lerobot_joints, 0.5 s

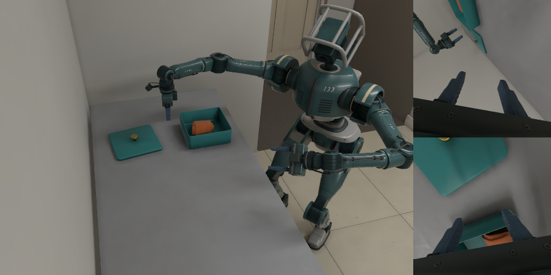R joints 105 51 -100 47 -85 98 -142, 546 -508 133, -1 -1 -100, -68 -73 1, 70. L joints 86 48 -80 85 144 -45 163, 573 91 209, 23 -92 -30, 64 38 -67, 60. Torso joints 278. Base. Camera 1559 645 1131, -60 -54 -60, -67 74 0
{"right_j1.pos": 104.7, "right_j2.pos": 51.4, "right_j3.pos": -100.3, "right_j4.pos": 46.5, "right_j5.pos": -84.7, "right_j6.pos": 97.5, "right_j7.pos": -142.4, "right_grip.pos": 64, "left_j1.pos": 85.7, "left_j2.pos": 47.7, "left_j3.pos": -80.2, "left_j4.pos": 84.8, "left_j5.pos": 144.1, "left_j6.pos": -45.4, "left_j7.pos": 162.6, "left_grip.pos": 54, "t1.pos": 277.6, "forward.pos": 0.0, "left.pos": 0.0, "turn_left.pos": 0.0}

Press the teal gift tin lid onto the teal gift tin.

{"right_j1.pos": 104.7, "right_j2.pos": 51.4, "right_j3.pos": -100.3, "right_j4.pos": 46.6, "right_j5.pos": -84.7, "right_j6.pos": 97.5, "right_j7.pos": -142.4, "right_grip.pos": 64, "left_j1.pos": 85.7, "left_j2.pos": 47.7, "left_j3.pos": -80.2, "left_j4.pos": 84.8, "left_j5.pos": 144.1, "left_j6.pos": -45.4, "left_j7.pos": 162.6, "left_grip.pos": 54, "t1.pos": 277.6, "forward.pos": 2.7, "left.pos": -77.7, "turn_left.pos": 4.8}
